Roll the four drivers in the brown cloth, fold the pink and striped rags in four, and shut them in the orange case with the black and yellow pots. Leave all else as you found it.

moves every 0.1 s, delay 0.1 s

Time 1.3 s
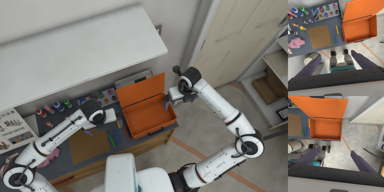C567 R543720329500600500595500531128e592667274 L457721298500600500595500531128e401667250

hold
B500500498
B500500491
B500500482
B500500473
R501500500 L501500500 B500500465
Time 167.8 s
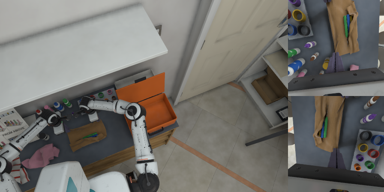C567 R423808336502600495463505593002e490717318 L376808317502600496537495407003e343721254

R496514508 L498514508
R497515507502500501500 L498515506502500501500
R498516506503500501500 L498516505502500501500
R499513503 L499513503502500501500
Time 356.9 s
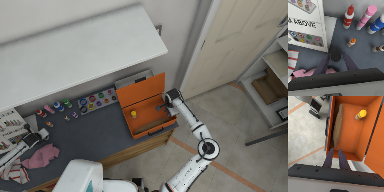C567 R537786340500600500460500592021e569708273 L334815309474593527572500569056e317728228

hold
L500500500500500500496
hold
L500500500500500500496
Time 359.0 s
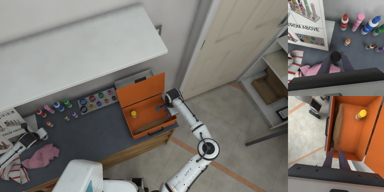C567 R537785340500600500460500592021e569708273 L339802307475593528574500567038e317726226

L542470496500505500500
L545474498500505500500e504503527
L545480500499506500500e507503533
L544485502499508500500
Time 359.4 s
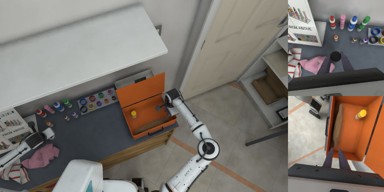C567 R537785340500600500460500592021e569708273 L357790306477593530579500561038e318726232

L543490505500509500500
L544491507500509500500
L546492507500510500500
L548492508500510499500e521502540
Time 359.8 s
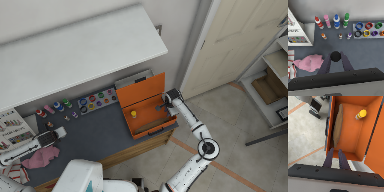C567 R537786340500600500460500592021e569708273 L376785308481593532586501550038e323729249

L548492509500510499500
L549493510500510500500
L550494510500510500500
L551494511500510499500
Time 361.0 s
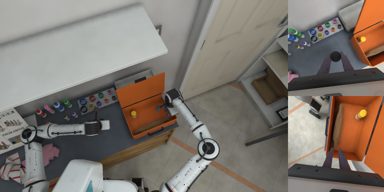C567 R537785340500600500460500592021e569708273 L440778323497593537600500508038e367729291

L547500512500506499500e540495509
L549501512501505499500
L550501513501504499500
L551502513501503499500
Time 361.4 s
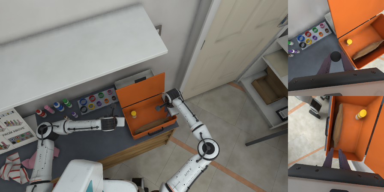C567 R537786340500600500460500592021e569708273 L461779329500593537600501499038e385728296

L549503513501503499500
L544504512501503499500
L539504511501503499500
L529505508500503500500e528497494
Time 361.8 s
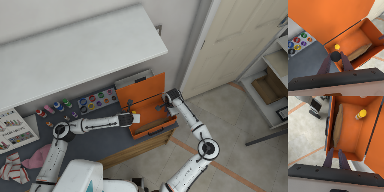C567 R537785340500600500460500592021e569708273 L482780334502593537600500495038e405727295

L519507506500503500500e517500495
L509514504e507504498
L502523502
L500533502
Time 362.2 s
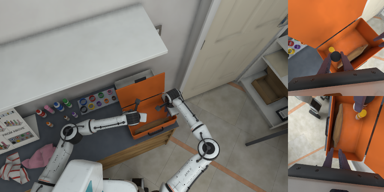C567 R537786340500600500460500592021e569708273 L489785337503593537600501491038e414727294

L499539502
L499539501
L499533501
L500527501
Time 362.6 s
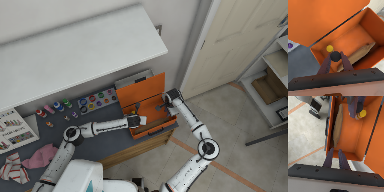C567 R537785340500600500460500592021e569708273 L489801338503593537600500491038e414736293

L500523500
L500518500
L500514499
L500510499
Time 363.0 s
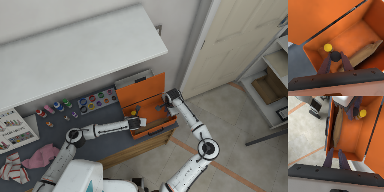C567 R537786340500600500460500592021e569708273 L489811338503593537600500491038e415741291

L500508500
L500505500
L500502500
hold
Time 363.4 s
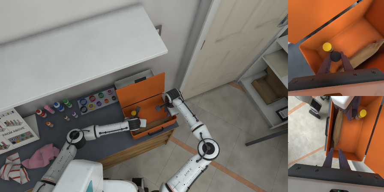C567 R537785340500600500460500592021e569708273 L489813337503593537600500491038e415743291

hold
L500501500500500500510
L500501500500500499509
hold
L500501500500500500500
Le501496500
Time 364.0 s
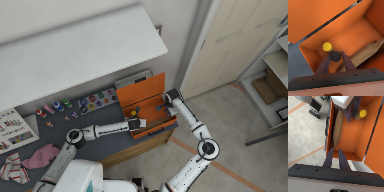C567 R537786340500600500460500592021e569708273 L488814338504593537600500491048e414744291

hold
hold
hold
hold
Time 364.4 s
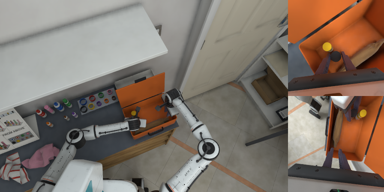C567 R537786340500600500460500592021e569708273 L489814337503593537600500491047e415743291

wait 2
L500496500
L500492500
L500487500
L500483499
L501479499
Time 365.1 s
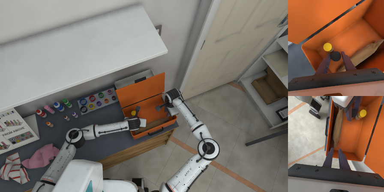C567 R537786340500600500460500592021e569708273 L488811337503593537600500491047e414741291

L500475498
R500499500 L500469497
R500498500 L500464496
R500497500 L499464495e499478504
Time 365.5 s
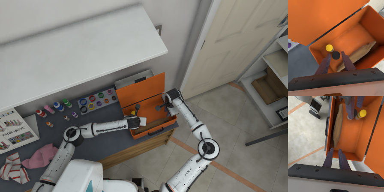C567 R537785340500600500460500592021e569708273 L489799336503593538600500491047e414736293

R500497500 L498468494e497482503
R500497499500502500500 L495477494499502500500e493489503
R499497499500504500503 L491486493498503500497
R498497497500506500500 L481492489497504501500
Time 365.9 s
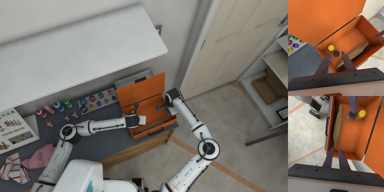C567 R537784340500600500461500592021e569708273 L488786334504593537600500490047e412729294

R497497496500506500505 L472494486496505501500
R496496494500507500500 L462495484496505501500
R495495493500507500500 L456495482497505501500
R495496492500506500500 L452496481496505501500e450500500
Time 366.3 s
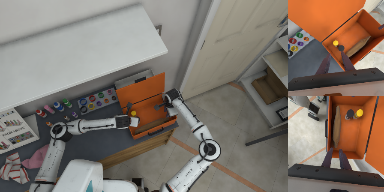C567 R535783338500600500470500595026e570707272 L476782328506594533599500483044e399729296

R495497492500506500503 L450497480496505501497e451498497
R494497492500507500500 L450497480496505502500
R493497492500507500500 L451498481496505502500
R493497492500507500500 L454499482496506502500
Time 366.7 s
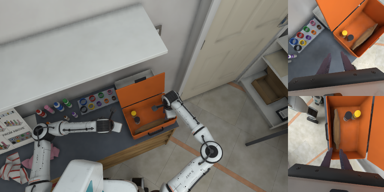C567 R533781335500600500480500598029e571707270 L455781319507596528597500476041e377730294

R493499491499507500500 L456499483496508502500
R492499490499507500500e501495498 L457499483495509503500
R490499489500508500500e502495497 L458500484495510503497
R489499488500508500500e502496497 L458500484496511503500
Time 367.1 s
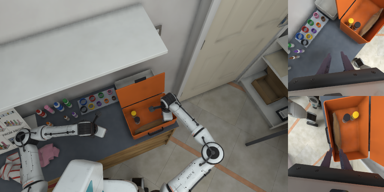C567 R530780331500600500490500600029e572705269 L436780311508597522594501465041e358730287

R488499488500508500500 L457500484496511503500
R487499488500508500500 L457499484496510504500
R486499488500508500500 L457499484495510504500
R487499488500508500500 L457499484495510503500
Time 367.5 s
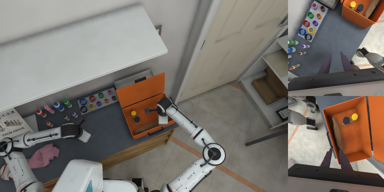C567 R525780325501600500503500600029e573704268 L418780304507599515586502450038e342729276

R487499488500507500500 L457500484496510503500
R488499489500507501500 L457500484496511503500
R490499490499508501500 L457499484496511503500
R492500492499508500500 L457499484496510503500
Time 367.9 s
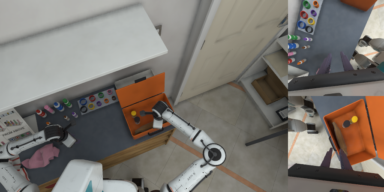C567 R519779320500600501514499599029e573703268 L399779297505600508577501436038e329728261

R493500494500508500500 L457500484496510504497
R495500495500507500500 L457500484496510504500
R498500497500506500500 L458500484497510503500
R499500499500504500500 L459500485498508501500
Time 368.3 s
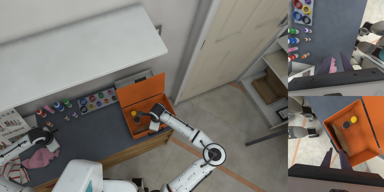C567 R516779317500600500526500597029e572703268 L380779289501600502566501425038e320726244

L459501485499505501500
L459501485500504501500
L460501485500504501500
L460502485500504500500
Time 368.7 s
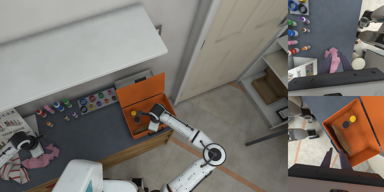C567 R516779317500600500530500595029e572703268 L362780282500600500559500419035e316722223

L460502485500504500500e502494460
L459502485500504501500
L460502485500504501500
L460503485500504501500
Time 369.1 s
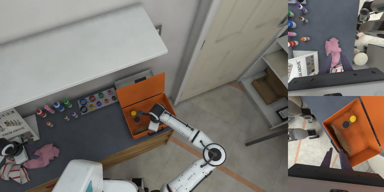C567 R516779317500600500530500596029e572703268 L345780275501600500554500416035e318719205

L462503485500504500500
L470502488500503500500
L479502492500502501500
L490501497
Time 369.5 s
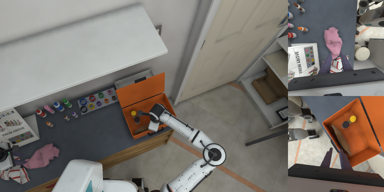C567 R516779317500600500530500596029e572703268 L329781269501600501550500413035e321716194

L497500499
hold
hold
R493500496e496495502
R485500492
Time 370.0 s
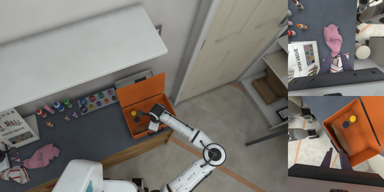C567 R516779317500600500530500596029e572703268 L327782268500600500549500413035e321715192

R477499488
R472500485
R470500484
R470500484
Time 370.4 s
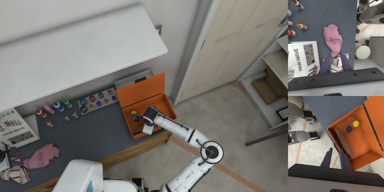C567 R507779312500600500530500596029e569700271 L327782268500600500549500413035e321716193

R476500487
R484500492e491494506
R492500496
hold
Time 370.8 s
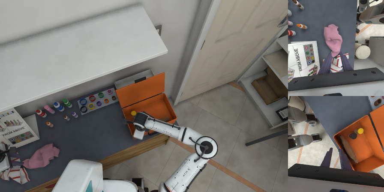C567 R497779306500600500530500596029e564698275 L327782268500600500549500413035e321716193

hold
hold
L500500501
L500500502500501500500 B500500501
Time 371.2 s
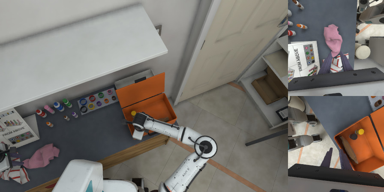C567 R496779306500600500530500596029e563698275 L327782268500600500549500413035e321716193

R499500500 B500500503
R498500501500499500500 L501500501 B500500504
R498500501 L501500502 B500500505
R498500501 L502500503500501500500 B500500506
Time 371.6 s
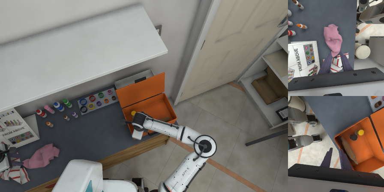C567 R495779306500600500528500596029e563698276 L327782267500600500549500413035e321716192

R498500501 L502500504 B500500508
R498500501500499500500 L503500505500501500500 B500500509
R498500501 L503500507500501500500 B500500511
R498500501 L504500508500502500500 B500500512
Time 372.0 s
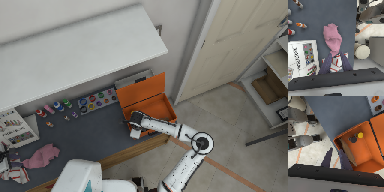C567 R492779308500600500525500597029e560698279 L326782266500600500550500413035e321716191

R498500501 L504500509500502500500 B500500513
R498500500 L505500510500503500500 B500500513
R498500500500499500500 L505500511500503500500 B500500515
R498500501 L506500512500503500500 B500500516
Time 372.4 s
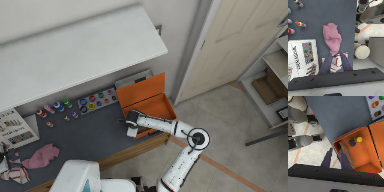C567 R487779309500600500521500598029e557697284 L326782265500600500550500413035e320717190

R498500501 L506500512500502500500 B500500517
L507500514500503500500 B500500518
R499500500500499500500 L507500515500503500500 B500500519
R498500501 L507500516500503500500 B500500520
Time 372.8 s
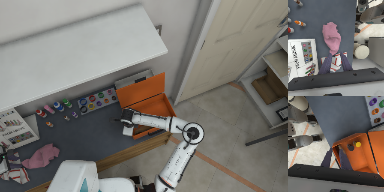C567 R481779311500600500515500599029e552697289 L325782264500600500551500414035e319718189

L508500516500504500500 B500500520
R499500500 L509501517500504500500 B500500521
R499500500 L509500518500504500500 B500500522
R498500500 L509500519500504500500 B500500523
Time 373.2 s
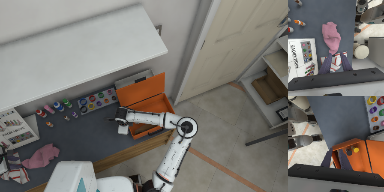C567 R474779313500600500508500600029e546697295 L325782264500600500551500414035e317720189

L509500519500504500500 B500500523
R499500500 L509500520500505500500 B500500523
R500500500500499500500 L509500520501505500500 B500500523
R499500500 L510500521501505500500 B500500524
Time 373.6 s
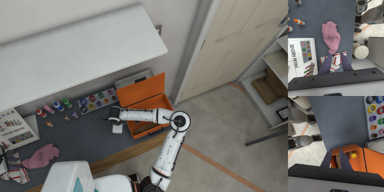C567 R466779314500600500501500600029e539697302 L325782263500600500552500414035e317723189

L510500521500505500500 B500500525
R499500500 L510500521500504500500 B500500525
L510500521500504500500 B500500525
L510500521500505500500 B500500525
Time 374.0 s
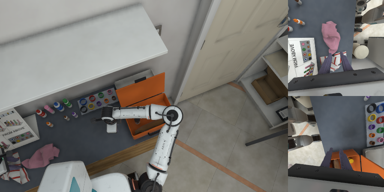C567 R458779314500600500493500600029e531697308 L324782263500600500552500415035e316725189

L511500522500505500500e498501522 B500500525
L511500523500505500500 B500500524
L510499522500505500500 B500500524
L510500522500505500500 B500500524
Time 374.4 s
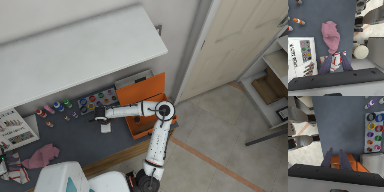C567 R450779314500600500485500599029e523697313 L324782262500600500552500415035e317726189

L510500521501505500500 B500500524
L510500521501505500500 B500500524
R501500500 L510500521500505500500 B500500523
L510500521500505500500 B500500522
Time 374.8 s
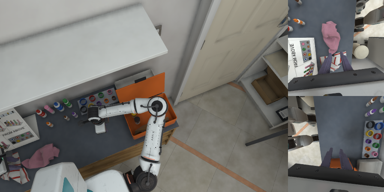C567 R442779314500600500478500598029e515697318 L324782262500600500552500415035e318728189

R501500501 L510500521500504500500 B500500522
L509500520501504500500 B500500522
R501500500 L509500519501504500500 B500500521
R501500500500501500500 L509500519500504500500 B500500520
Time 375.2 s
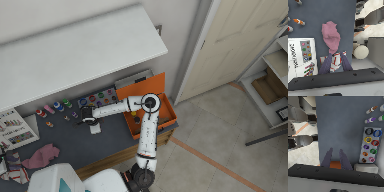C567 R435779313500600500472500596029e508697322 L324782263500600500552500415035e319729189

R502500500 L509500519500504500500 B500500519
L509500518500504500500 B500500518
R502500500 L508500516500504500500 B500500517
R502500501 L508500516500504500500 B500500516
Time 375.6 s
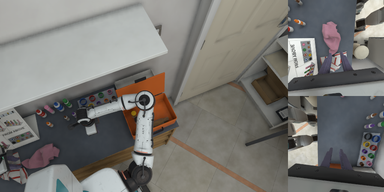C567 R429779312500600500467500594029e502697325 L325782263500600500552500414035e321729190

R502500501500501500500 L507500515500504500500 B500500515
L507500514500503500500 B500500514
R501500500 L506500513501503500500 B500500513
R502500500 L506500513501503500500 B500500512
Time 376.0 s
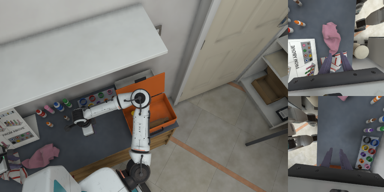C567 R425779311500600500463500593029e497698327 L325782264500600500551499414035e322729191

R502500501 L506500512500503500500 B500500510
R502500501500501500500 L505500510 B500500509
R502500501 L505500509500502500500 B500500508
R502500500 L504500508 B500500507
